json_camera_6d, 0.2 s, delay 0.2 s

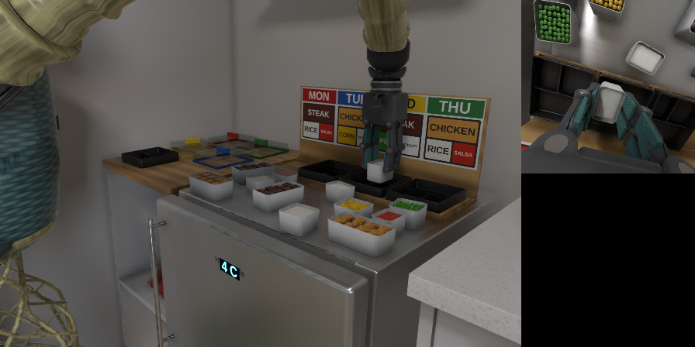R 264 -28 924, 1 96 28, -68 -19 71, 40. Base. Camera 315, -1 -96 -27
{"arm": {"position": [0.264, -0.028, 0.924], "rotation": [-0.736, 0.195, -0.649, -0.677, -0.194, 0.710], "gripper": 0.040}, "base": [0.000, 0.000, 0.000]}

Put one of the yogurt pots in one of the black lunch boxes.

{"arm": {"position": [0.263, -0.021, 0.925], "rotation": [-0.734, 0.196, -0.650, -0.679, -0.194, 0.708], "gripper": 0.038}, "base": [0.000, 0.000, 0.000]}
